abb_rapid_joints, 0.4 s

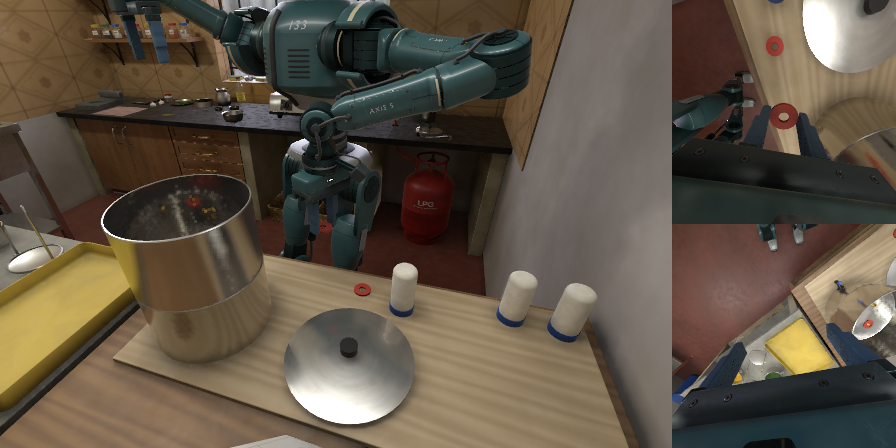R joints 125 30 -96 97 -58 98 -112, 405 -99 475, 0 0 -100, 0 100 0, 110. L joints 91 79 -111 131 76 -74 -39, 316 309 174, 1 0 -100, 100 -6 1, 36. Torso joints 497. Base. Camera 730 724 542, -62 -57 -53, -67 74 -2
T_ROB_R: MoveAbsJ [125.2,30.0,-95.8,97.4,-58.2,97.9,-111.8], vmax, fine, tool0;
T_ROB_R: g_MoveTo 110.0;
T_ROB_L: MoveAbsJ [90.9,78.6,-111.4,130.6,76.2,-74.2,-39.4], vmax, fine, tool0;
T_ROB_L: g_MoveTo 36.2;
Set_torso [497.4];
Set_base [0.0,0.0,0.0];

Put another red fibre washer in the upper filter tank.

T_ROB_R: MoveAbsJ [125.2,30.0,-95.9,97.4,-58.3,97.9,-111.9], vmax, fine, tool0;
T_ROB_L: MoveAbsJ [105.2,72.2,-103.2,127.3,94.6,-88.2,-38.3], vmax, fine, tool0;
T_ROB_L: g_MoveTo 30.3;
Set_base [-0.1,0.0,0.0];
